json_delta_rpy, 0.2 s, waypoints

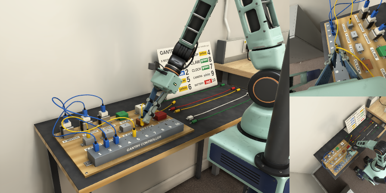R 364 201 107, 1 62 -79, 100 1 1, 13. Base. Camera -309 676 514, 76 -53 -37, -58 -82 -1

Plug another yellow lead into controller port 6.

{"arm": {"position": {"x": -2.0, "y": -1.1, "z": -9.0}, "rotation": {"roll": -0.1, "pitch": -0.2, "yaw": 0.7}, "grip": 0.00}, "base": {"forward": 0.0, "left": 0.1, "turn_left": 0.0}}
